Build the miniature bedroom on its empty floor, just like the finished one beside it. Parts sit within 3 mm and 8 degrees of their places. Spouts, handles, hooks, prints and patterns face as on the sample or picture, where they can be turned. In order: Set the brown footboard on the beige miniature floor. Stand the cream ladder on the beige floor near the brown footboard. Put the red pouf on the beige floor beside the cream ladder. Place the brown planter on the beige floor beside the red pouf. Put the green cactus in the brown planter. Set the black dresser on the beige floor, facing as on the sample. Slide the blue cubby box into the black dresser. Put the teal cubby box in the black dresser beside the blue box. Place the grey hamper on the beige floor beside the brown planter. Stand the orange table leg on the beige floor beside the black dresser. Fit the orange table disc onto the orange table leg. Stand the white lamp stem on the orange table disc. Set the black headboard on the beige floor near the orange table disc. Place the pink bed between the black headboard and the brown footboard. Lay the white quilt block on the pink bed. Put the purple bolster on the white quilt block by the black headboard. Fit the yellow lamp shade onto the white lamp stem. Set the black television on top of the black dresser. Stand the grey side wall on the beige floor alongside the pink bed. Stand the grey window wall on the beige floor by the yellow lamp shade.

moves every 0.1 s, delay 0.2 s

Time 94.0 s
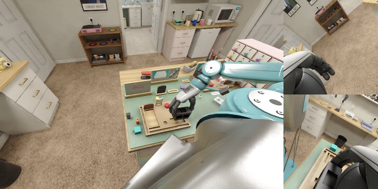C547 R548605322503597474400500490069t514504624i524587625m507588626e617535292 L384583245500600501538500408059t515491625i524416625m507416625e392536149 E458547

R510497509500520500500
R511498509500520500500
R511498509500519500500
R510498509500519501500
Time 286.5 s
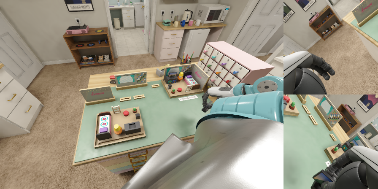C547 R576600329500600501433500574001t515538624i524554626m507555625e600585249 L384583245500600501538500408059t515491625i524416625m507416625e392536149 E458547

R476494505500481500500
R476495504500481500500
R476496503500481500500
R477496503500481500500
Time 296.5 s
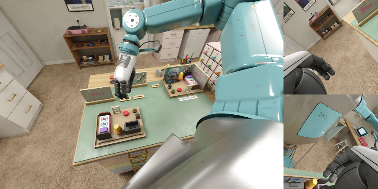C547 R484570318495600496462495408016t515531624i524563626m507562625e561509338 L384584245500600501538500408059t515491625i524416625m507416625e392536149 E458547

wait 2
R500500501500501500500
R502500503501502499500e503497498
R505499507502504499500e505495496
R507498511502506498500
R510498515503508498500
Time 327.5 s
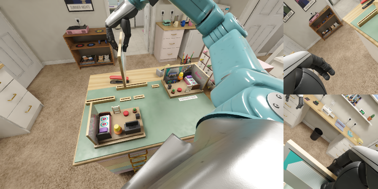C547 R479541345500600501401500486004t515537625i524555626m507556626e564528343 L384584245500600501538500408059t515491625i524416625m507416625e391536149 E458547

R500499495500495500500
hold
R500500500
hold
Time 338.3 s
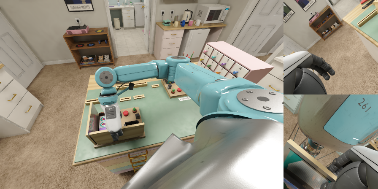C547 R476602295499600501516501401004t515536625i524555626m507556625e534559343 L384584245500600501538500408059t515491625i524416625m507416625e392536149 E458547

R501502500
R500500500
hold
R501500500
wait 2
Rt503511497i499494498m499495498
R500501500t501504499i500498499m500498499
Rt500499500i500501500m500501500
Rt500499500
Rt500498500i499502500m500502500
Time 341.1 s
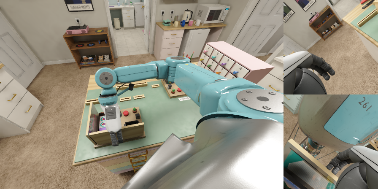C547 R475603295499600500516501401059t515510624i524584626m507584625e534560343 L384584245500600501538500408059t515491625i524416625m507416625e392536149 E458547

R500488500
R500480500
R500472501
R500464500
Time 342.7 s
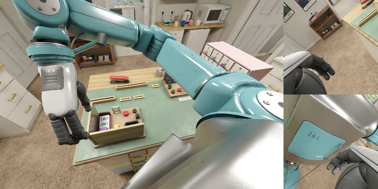C547 R463557280499600501516501401059t515510624i524584626m507584625e511534339 L384584245500600500538500408059t515491625i524416625m507416625e392536149 E458547

R499502499
hold
hold
hold
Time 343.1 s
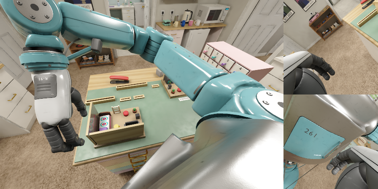C547 R462558279499600501516501401059t515510624i524584626m507584625e510535338 L384584245500600501538500408059t515491625i524416625m507416625e392536149 E458547

hold
hold
hold
hold
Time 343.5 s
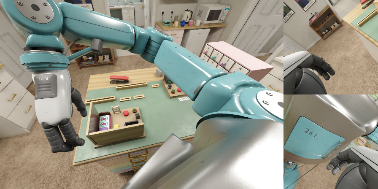C547 R462558279499600500516501401059t515510624i524584626m507584625e510535338 L384584245500600501538500408059t515491625i524416625m507416625e392536149 E458547

hold
hold
hold
hold
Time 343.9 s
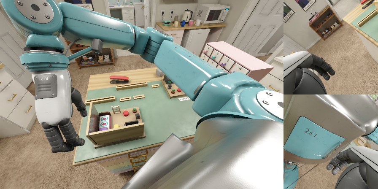C547 R462558279499600500516501401059t515510624i524584626m507584625e510535338 L384584245500600501538500408059t515491625i524416625m507416625e392536149 E458547

done
